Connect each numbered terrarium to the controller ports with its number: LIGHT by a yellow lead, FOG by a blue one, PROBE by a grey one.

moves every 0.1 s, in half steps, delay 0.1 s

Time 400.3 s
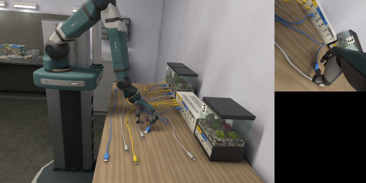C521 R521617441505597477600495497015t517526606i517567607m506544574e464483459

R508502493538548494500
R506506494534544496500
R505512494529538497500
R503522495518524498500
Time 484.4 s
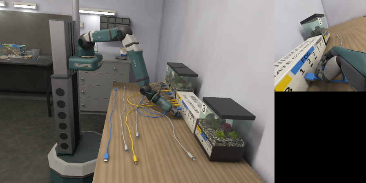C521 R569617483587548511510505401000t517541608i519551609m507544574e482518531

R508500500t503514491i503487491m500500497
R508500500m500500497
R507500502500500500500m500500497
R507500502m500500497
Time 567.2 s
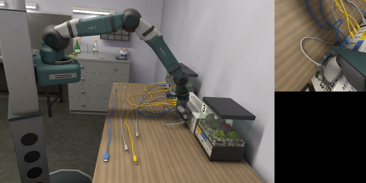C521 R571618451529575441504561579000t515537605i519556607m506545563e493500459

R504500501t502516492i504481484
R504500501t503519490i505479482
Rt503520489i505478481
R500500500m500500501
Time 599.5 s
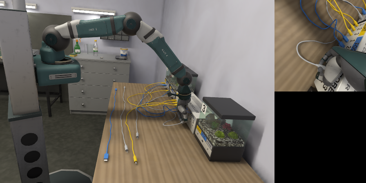C521 R569618451517578440507560580000t514535606i519555607m506545562e494503459

R472498491500500502500
R458496482499500504500
R446494463500500510500t504509496i503489492
R443492448499500515500t504510496i503488491
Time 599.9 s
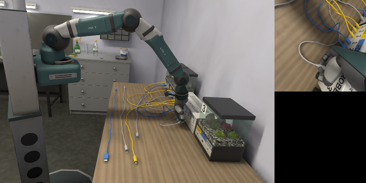C521 R563618449516578440506560580000t514535606i519555607m506545562e493499458

R441494434499502516500
R441494428501502516500t503512495i503487491
R449496424501504516500t502509496i502489492
R457498423501506516500
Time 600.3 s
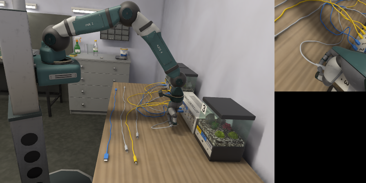C521 R551617436507579439500561579000t515535606i519555607m506545562e490493451

R462500420503506516500
R469502420503506516500t503509496i500490493
R475504421505506515500
R482506426505506513500
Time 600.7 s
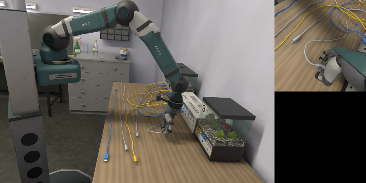C521 R542617419496581441496559581000t515535606i521555607m506545562e489494440

R498508435504502511500
R517510448504500511500
R530510468504498509500
R538510487503496506500
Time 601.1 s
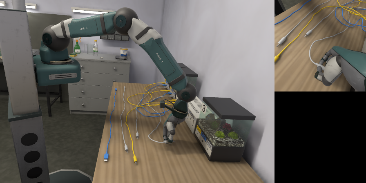C521 R541618405487582444493556583001t517535606i519555607m506545562e489503432

R537510503500496502500
R533510512500496500500
R525506512500496498500
R516504507
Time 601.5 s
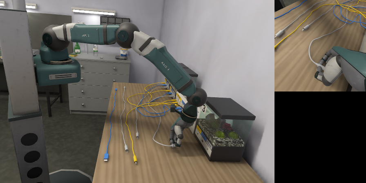C521 R548621404486582445489554583001t517535606i519555607m506545562e492515432

R507502503
hold
hold
hold
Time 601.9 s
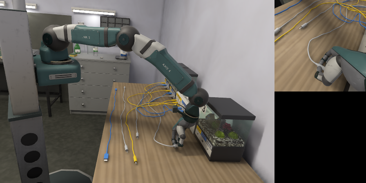C521 R550621405487582444488554583001t517535606i519555607m506545562e492517433

hold
hold
hold
R500500502
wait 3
Rt501505498i501495497
R502498500500500502500t499500500i500499500
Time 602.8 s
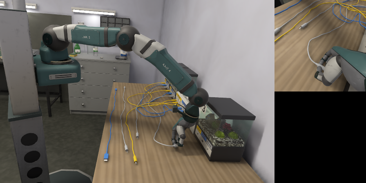C521 R551621405487582444488555583001t517535606i519555607m506545562e492517433

Rt500498500i500502500
Rt500495501i500504500
R496494501t500491500i499510500m500499503
R494484501t500491500i498511500m500498507
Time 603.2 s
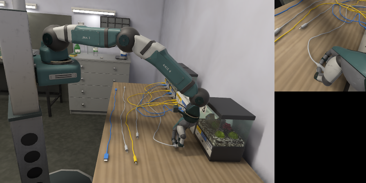C521 R551621405486582445488554583006t517531607i519558607m506545562e492518433

R494474501500502498500t501497499i499507500m500499508
R492466502498504498500t501501500m500499507
R487466509497510493500m500500505
R481470516491518483500i500499500m500500504
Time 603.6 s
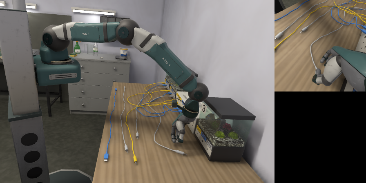C521 R549615405486582444491555583014t517526606i517567607m506544571e492511433

R466474525489530474500
R453478529488540468500
R443480531491544463500
R441482534493544463500
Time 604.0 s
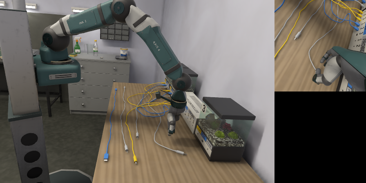C521 R543610410489580441517560578013t517527607i517566607m506544574e486490436

R441488534496544460500
R441496534500544459500
R441506534502542459500
R443518533506540458500
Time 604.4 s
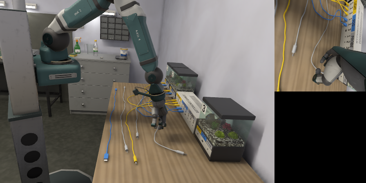C521 R529608417494581442562549562013t517527607i517566607m506544574e477474439

R443526533510540457500
R443528531512538457500
R446526529512534457500
R450524526513530461500
